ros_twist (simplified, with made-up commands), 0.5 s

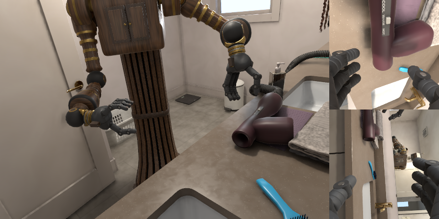R 568 14 122, 25 97 0, 0 0 100, 88, tips 0 -54 145, 23 52 147, 0 52 147, -23 52 146. L 528 442 151, 48 6 -87, 65 64 40, 75, tips 0 47 145, 23 -45 147, 0 -46 147, -23 -45 146. Camera 1273 198 478, -90 -7 -43, -1 99 -13

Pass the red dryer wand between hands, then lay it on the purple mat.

finished: true
